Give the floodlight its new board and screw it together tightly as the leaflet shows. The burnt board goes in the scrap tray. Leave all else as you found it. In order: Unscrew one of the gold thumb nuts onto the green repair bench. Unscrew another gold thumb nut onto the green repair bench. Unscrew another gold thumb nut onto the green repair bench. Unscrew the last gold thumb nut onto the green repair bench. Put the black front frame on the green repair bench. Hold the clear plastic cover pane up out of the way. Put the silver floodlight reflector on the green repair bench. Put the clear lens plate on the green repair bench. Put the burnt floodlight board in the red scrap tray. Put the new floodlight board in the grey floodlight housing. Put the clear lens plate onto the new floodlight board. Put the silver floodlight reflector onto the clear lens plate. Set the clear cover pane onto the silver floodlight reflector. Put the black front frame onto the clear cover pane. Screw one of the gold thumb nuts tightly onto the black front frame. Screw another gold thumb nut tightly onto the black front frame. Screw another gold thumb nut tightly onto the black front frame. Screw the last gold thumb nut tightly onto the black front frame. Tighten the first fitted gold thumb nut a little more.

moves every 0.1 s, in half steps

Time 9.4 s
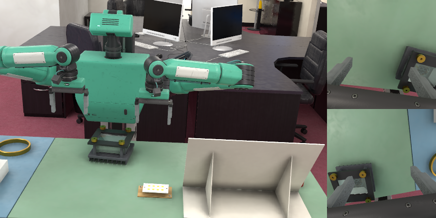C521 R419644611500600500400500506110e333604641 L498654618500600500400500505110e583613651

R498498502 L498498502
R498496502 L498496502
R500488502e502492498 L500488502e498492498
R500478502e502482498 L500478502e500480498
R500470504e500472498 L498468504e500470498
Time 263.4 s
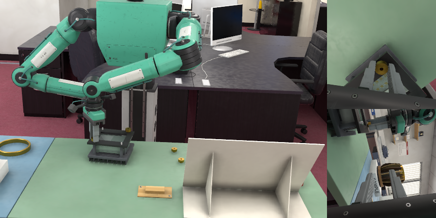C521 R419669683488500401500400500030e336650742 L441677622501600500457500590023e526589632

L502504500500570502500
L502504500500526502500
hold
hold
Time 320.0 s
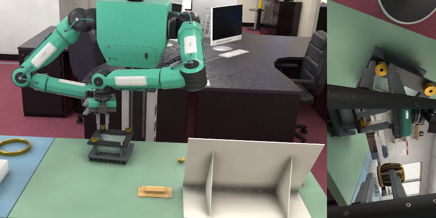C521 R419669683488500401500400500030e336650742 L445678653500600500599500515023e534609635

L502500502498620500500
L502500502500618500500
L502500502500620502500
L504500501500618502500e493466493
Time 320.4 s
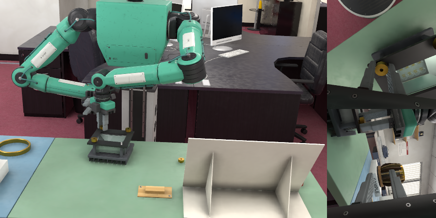C521 R419669683488500401500400500030e336650742 L445678653500600500565500424023e532602633

L504500501500618502500
L504500501500620502500
L504500501500620502500
L504500501500620500500
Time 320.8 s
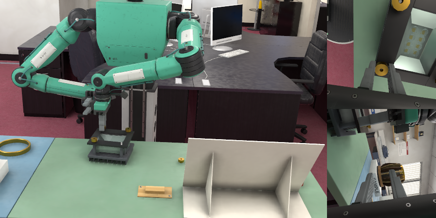C521 R419669683488500401500400500030e336650742 L445678653500600500482500402023e530595632

L504500501500620500500
L504500501500620500500e490474497
L504500501500620500500
L504500501500620500500
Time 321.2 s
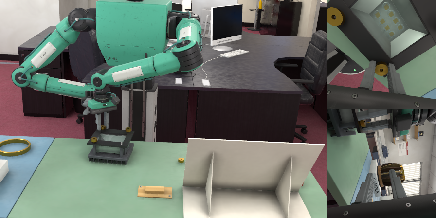C521 R419669683488500401500400500030e336650742 L445678653500600501412501453023e527590632

L504500501500618502500
L504500501500618502500
L504500501500620500500e486480500
L504500501498622500500
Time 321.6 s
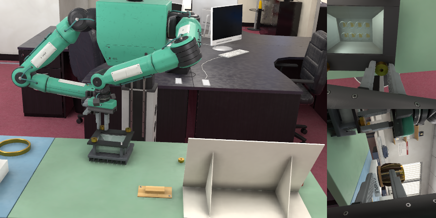C521 R419669683488500401500400500030e336650742 L445678653501600501408500539023e525586631

L504500501498620500500
L504500501500620500500
L504500501500620500500
L504500501500612500500e492480499
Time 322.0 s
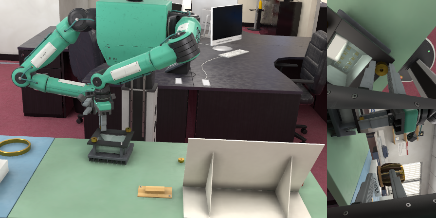C521 R419669683488500401500400500030e336650742 L445678653501600500463500593023e523582631

L504500501500570500500
L504500501500524500500
hold
hold
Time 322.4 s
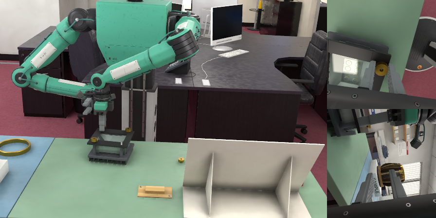C521 R419669683488500401500400500030e336650742 L445678653501600500504500600023e522580632

L504500501500452500510
L504500501500406500508
L502500502500390500500
L502498502500388500500
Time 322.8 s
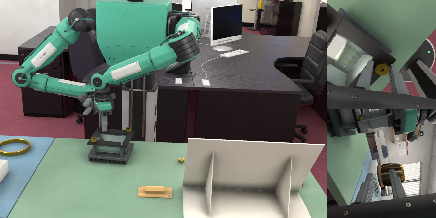C521 R419669683488500401500400500030e336650742 L445679653501600500452500588031e524583631

L502498502500388500500
L500498502500388500500
L500498502500386500500e508518501
L502498502500388500500
